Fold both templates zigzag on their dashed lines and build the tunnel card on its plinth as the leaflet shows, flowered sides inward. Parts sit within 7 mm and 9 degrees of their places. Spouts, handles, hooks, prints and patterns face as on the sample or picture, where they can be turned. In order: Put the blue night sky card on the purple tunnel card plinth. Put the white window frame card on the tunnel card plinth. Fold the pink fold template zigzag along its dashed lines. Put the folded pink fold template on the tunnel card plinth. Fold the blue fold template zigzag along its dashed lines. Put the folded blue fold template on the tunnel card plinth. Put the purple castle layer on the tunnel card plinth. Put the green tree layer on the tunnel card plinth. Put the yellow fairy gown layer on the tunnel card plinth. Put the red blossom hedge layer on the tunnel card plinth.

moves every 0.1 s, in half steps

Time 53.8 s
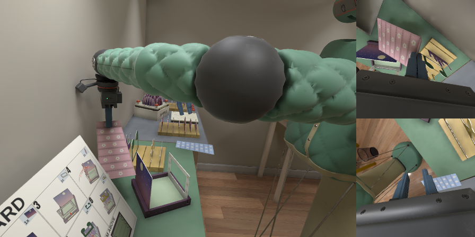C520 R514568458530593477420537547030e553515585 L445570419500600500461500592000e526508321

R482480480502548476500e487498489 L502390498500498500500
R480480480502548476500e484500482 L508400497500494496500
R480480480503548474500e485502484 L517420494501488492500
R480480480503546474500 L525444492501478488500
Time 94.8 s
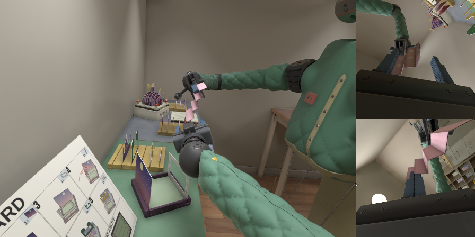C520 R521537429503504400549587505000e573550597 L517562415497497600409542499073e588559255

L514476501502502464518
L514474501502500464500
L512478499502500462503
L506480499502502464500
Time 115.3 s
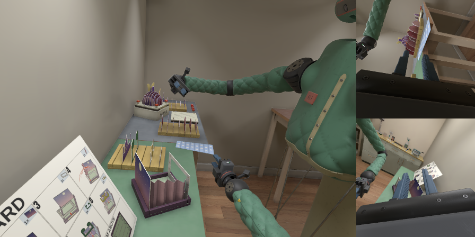C520 R507543476510494401426432496030e600561608 L554622462476499597496600500030e602615285

R506470541477484512500 L517548586499494494500
R504484519487490507500 L507536585499496494500
L500524580
L495514566
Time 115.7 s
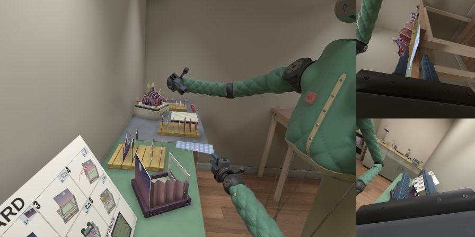C520 R507541480516487402430429498030e600565606 L555629478474500597500600500030e604628303

L495504546500498500500
R504496496 L498498522
hold
hold
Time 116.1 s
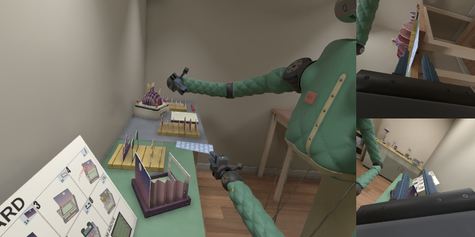C520 R508541480516487402430429498030e600565606 L554630484473500596500600500030e603632310

R502498498
hold
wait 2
R503496494 L500498496
hold
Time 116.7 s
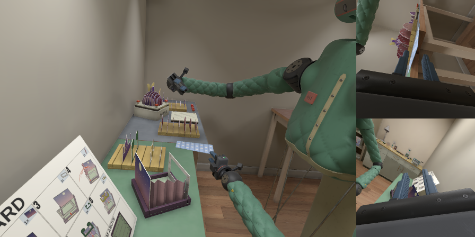C520 R508541480516487402430429498030e600565606 L554630484473500596500600500030e603631310

hold
hold
L499498510
L493498525
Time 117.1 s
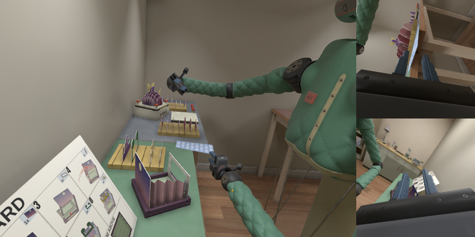C520 R508541479516487402430429497030e600565606 L554630485473500596500600500030e603632311

L488496541
L485496551
L490496543
L493498527
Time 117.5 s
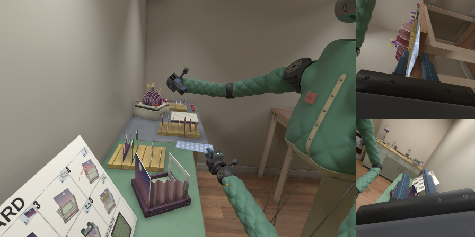C520 R507541480516487402430429498030e600565606 L551630494473500596500600500030e599634320

hold
hold
L502498498500500498470
hold
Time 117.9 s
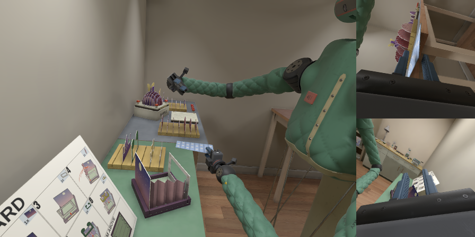C520 R508541479516487402430429497030e600565606 L550630496473500596500600500030e598634321

hold
hold
hold
hold
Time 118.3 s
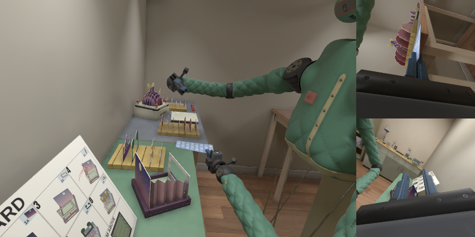C520 R508541479516487402430429498030e600565606 L550630496473500596501600500001e598634321

L509486495500500502500
L513474491499500506500
L516454484499500514500
L515436473500500522500e490488477
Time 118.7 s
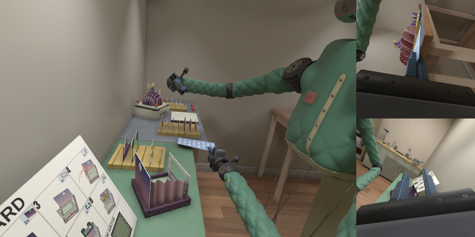C520 R508541479516487402430429498030e600565606 L552623494473499596493600499001e598633319

L504430458499500532500e482476464
L491430447498502542500e471464451
L478430437497502550500e464450442
L472432435497500552500
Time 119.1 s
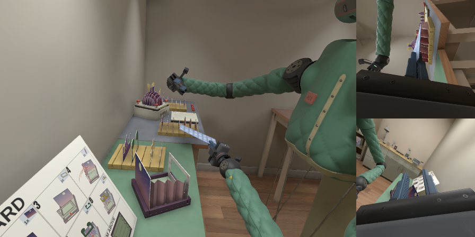C520 R507541479516487402430429498030e600565606 L549609482475492597463593498001e594627309

L471430431497500554500
L473434433497502554500
L471432431496502556500
L471432433497500554500
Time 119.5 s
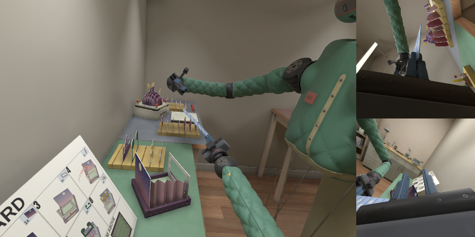C520 R507541479516487402430429498030e600565606 L543595468480486597429571495001e588614295

L471434433497500554500
L469432430496500556500
L471434431496502556500
L471432431499502554500
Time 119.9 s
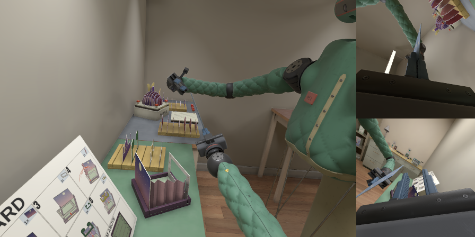C520 R508541479516487402430429497030e600565606 L536582454487482598407537494001e586602283

L471434431499502554500
L471434431497500554500
L471434431496500556500
R502496496 L473434431496500556500e505466468
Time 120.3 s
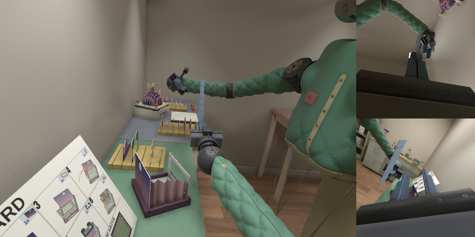C520 R508541479516487402430429497030e600565606 L529568439495481598400497494001e588593274

R505496486 L473436431497500554500e507470473
R507494471 L471436431497502554500e504472476
R512490443 L471438433499502554500e504478482
R516486419 L469438432499500552500e501480486
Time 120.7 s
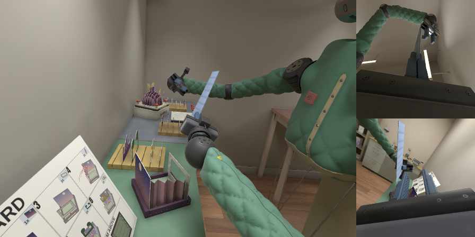C520 R509540471516487402430429497030e597567604 L522555425503483598409458495001e590586268

R520484404e445524464 L466442436497500548500e497484492
R520484400e440524460 L459448444498500544500e488488499
R520484404e440524456 L452458455498500536500
R517486411e444522456 L447468468499500526500
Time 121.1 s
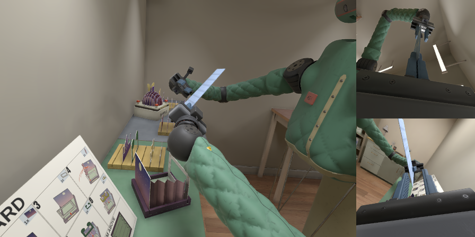C520 R512537450517487402430429497030e586571597 L513546414508486599426433497001e588582266

R513488433 L456480481498500516500
R510492459 L469488491
R508494481 L486494497500500502500
hold
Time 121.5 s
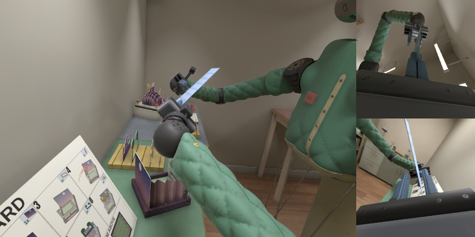C520 R513536442516487402430429497030e580573592 L507544412509487599429429497001e585581268

R504496500
hold
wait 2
R502498500
R502498502
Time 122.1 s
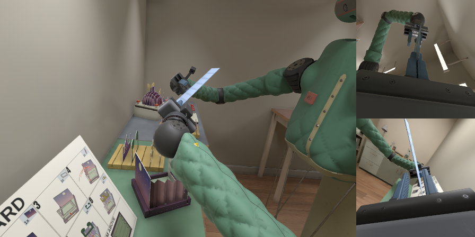C520 R513536443516487402430429498030e580573592 L507544412509487599429429497001e585581268

hold
hold
R502498498
hold
R503496492
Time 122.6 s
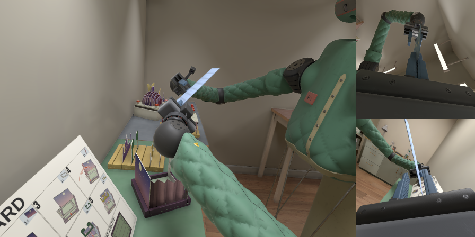C520 R513536443516487402430429498030e581573592 L507544412509487599429429497001e585581268

R506494481
R510492465
R511492451502500498500
R509492449
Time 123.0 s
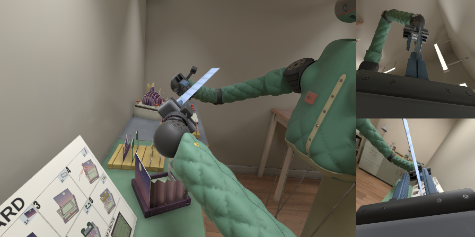C520 R515535435516488402429430497030e576574589 L507544412509487599429429497001e585581268

R508492461e468498477
R506494479
R505494492
hold
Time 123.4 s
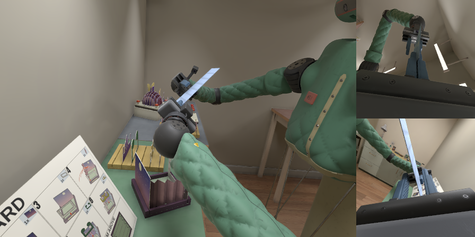C520 R515534431516488402429430497030e573573587 L507544412509487599429429497001e585581268

hold
R502498500500500500470
hold
hold
hold
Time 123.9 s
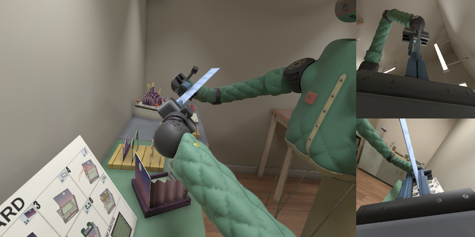C520 R515534431516488402429430497002e572573587 L507544412509487599429429497001e585581268

hold
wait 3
L502498500500500500533
hold
hold
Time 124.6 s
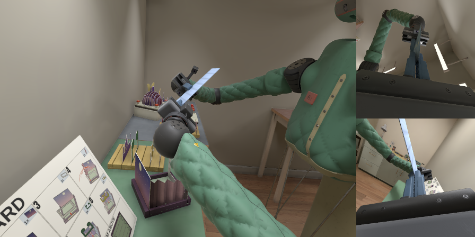C520 R515534431516488402429430497000e572573587 L507544412509487599429430497015e585581268

hold
hold
hold
R502500500500500496500 L506496501500500498500
R500506500503502492500 L512496505499498492500
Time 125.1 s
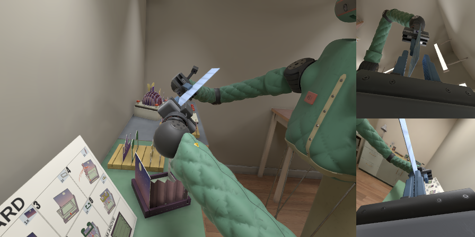C520 R515534431516488402428431497000e573573587 L507544412508487599429430497034e585581268

R496514500504504482500 L521494510498496482500
R492524497507504471500 L531488515495496469500
R488534495510504461500 L533478515494496459500
R484540494511506455500 L527468515493494453500
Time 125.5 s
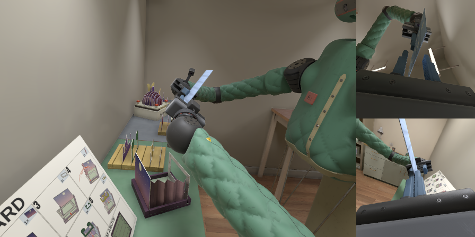C520 R513540430511490401416447496000e573570589 L512542415503489599416446497034e586575263

R482544496513506451500 L515462512493494451500
R482544496513504451500 L501454508491496451500
R482540496513504453500e482466502 L487452505491498451500
R482538496513502455500e480464502 L476450500493498455500e465412492
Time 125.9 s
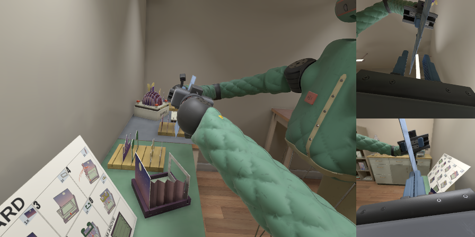C520 R509549429505495400402480496000e572565591 L512533417497495600402480496034e582558258

R486528497512502465500 L472460497494498463500e470432499
R494516497506502477500 L478472496494500475500e478458504
R500508498503500488500 L488484499497500488466e483482506
R502502500502500496500
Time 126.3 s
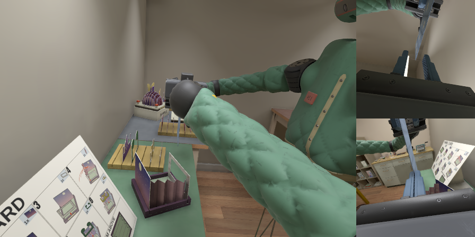C520 R506554429504499400400500496000e570560591 L507527416496500600400500496032e578546257

L502496500
L502498498500500500500
hold
L502498500
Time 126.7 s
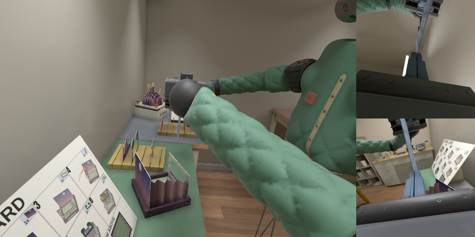C520 R506555428504500400400500496000e570559591 L507527416496500600400500496000e578546257

hold
hold
R502496500500500504500 L504498500500500496500
R502496498499500510500 L504498500499500490500
R502496498498500520500 L502498500500500480500
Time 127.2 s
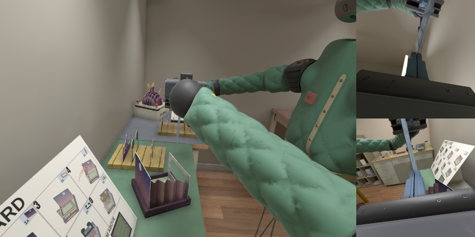C520 R506554429504500400400497496000e570560591 L507527416496500600400503496000e578545257

R502498500499500534500 L502502500501500466500
R502496500498500544500 L502504500502500456500
R504496500497500548500 L504508500501500452500
R504496500497500546500 L504512500501500454500
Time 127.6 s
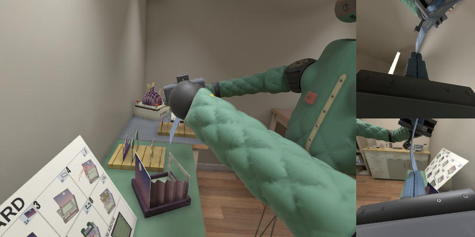C520 R506555429504501400405468496000e571564590 L507528416496500600406533496000e578542257

R502496500498500540500 L502514500500500462500
R502496498 L502510500500500478500
R502496498498500496500 L502504500500500504500
R502496498501500474500e488490497 L502500500497500528500e493510507
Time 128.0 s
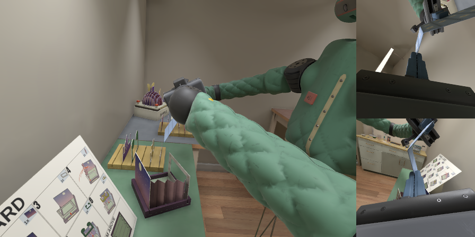C520 R506555429504500400411454496000e572567589 L507531416496499600412547497000e578542256

R502496500502500460500 L502496500496500542500
R502496500501500452500 L504496500497500548500
R504498500501500448500 L504500500497500552500
R502496500503500448500e486472501 L502502500497500552500
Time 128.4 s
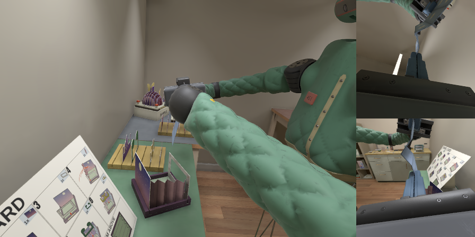C520 R507555428504500400401486496000e571563591 L507531416496500600401515496000e579546257

R502496500503500450500 L502504500497500550500
R502496500503500450500 L502506500497500550500
R502498500501500450500 L502508500497500552500
R502496500501500450500 L502510500497500552500e497536514
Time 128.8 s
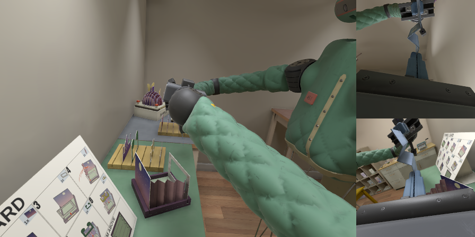C520 R506555428504500400403523496000e569557592 L507532416496500600403478496000e579553259

R502496500503500450500 L504514500497500550500
R502496500503500452500e486474499 L504516500497500550500
R502498500503500450500 L502518500497500550500
R502496500503500450500 L502520500497500550500
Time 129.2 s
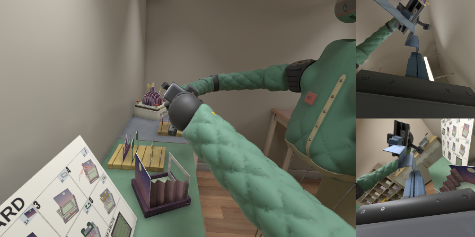C520 R506555429504500400418557497000e568551593 L507536416496500600418444497000e580561260

R502496500503500452500 L502522500497500550500
R502498500501500450500 L502524500497500552500
R502498500501500450500e486476497 L502524500497500550500e504546521
R502496500503500452500 L502526500497500548500e506544519
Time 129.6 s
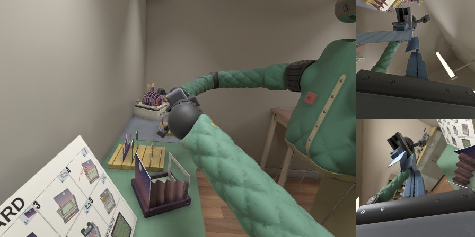C520 R506555429504500400444583497000e566546593 L507541417496500600444417498000e582570263

R502494500503500454500 L502526500497500546500e508546519
R504498500502500460500 L504522500498500540500e506542519
R502498500501500472500 L504516500499500528500e503530514
R502496500501500486500 L502506498498500516500e499518510
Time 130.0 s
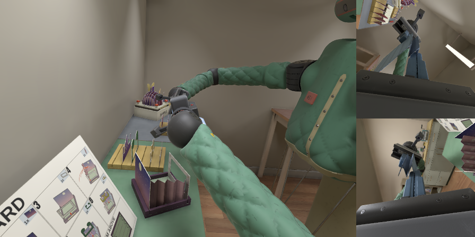C520 R506555429504500400470595499000e565541593 L507547417496500600469405498000e585577265

L502500498
L502498500500500500500
hold
hold
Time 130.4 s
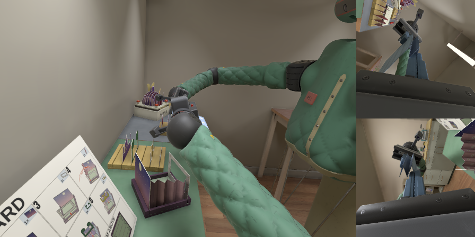C520 R506555429504500400472596499000e565540593 L507547417496500600472404499000e585578266

L504498498
hold
R504496498 L504498498
L504498498
